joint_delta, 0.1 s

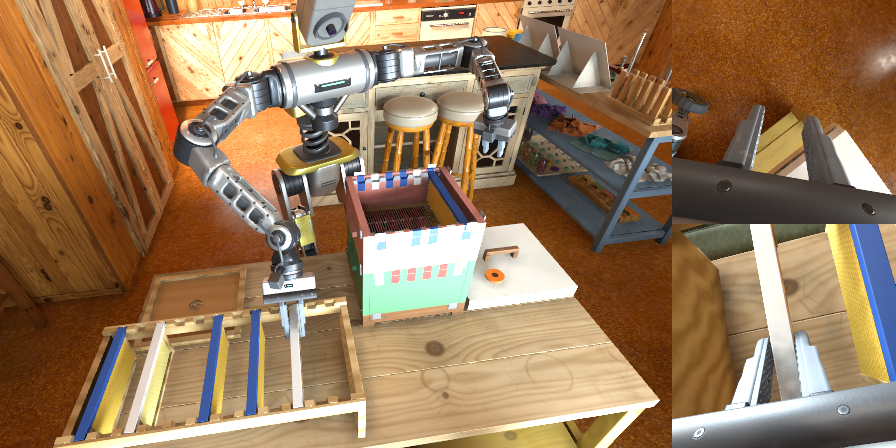R joints 89 46 -121 76 60 -42 73, 606 -360 142, 52 -19 -83, -33 -94 0, 21. L joints 104 79 -112 112 77 -98 -37, 350 444 246, -12 33 -94, 94 35 1, 36. Torso joints 440. Base. Camera 1100 -482 821, -71 34 -62, 46 89 -4

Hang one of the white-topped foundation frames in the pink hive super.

R500500500500500500500479 B500500500
